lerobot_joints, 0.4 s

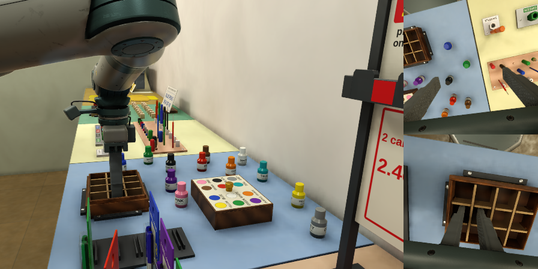R joints 105 15 -109 120 -85 70 -83, 453 -6 34, 0 0 -100, -8 100 0, 25. L joints 116 53 -91 110 -68 103 -120, 523 296 259, 0 0 -100, 0 100 0, 128. Torso joints 613. Base. Camera 476 -702 353, 24 94 -25, 97 -24 3
{"right_j1.pos": 104.8, "right_j2.pos": 15.5, "right_j3.pos": -108.9, "right_j4.pos": 120.4, "right_j5.pos": -85.1, "right_j6.pos": 70.4, "right_j7.pos": -82.7, "right_grip.pos": 20, "left_j1.pos": 116.0, "left_j2.pos": 52.7, "left_j3.pos": -90.9, "left_j4.pos": 109.8, "left_j5.pos": -68.2, "left_j6.pos": 102.9, "left_j7.pos": -120.5, "left_grip.pos": 100, "t1.pos": 613.2, "forward.pos": 0.0, "left.pos": 0.0, "turn_left.pos": 0.0}

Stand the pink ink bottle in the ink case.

{"right_j1.pos": 109.6, "right_j2.pos": 17.4, "right_j3.pos": -104.9, "right_j4.pos": 116.7, "right_j5.pos": -77.1, "right_j6.pos": 74.2, "right_j7.pos": -89.4, "right_grip.pos": 20, "left_j1.pos": 116.0, "left_j2.pos": 52.6, "left_j3.pos": -90.9, "left_j4.pos": 109.7, "left_j5.pos": -68.2, "left_j6.pos": 102.9, "left_j7.pos": -120.5, "left_grip.pos": 100, "t1.pos": 612.8, "forward.pos": -0.1, "left.pos": 0.0, "turn_left.pos": 0.0}
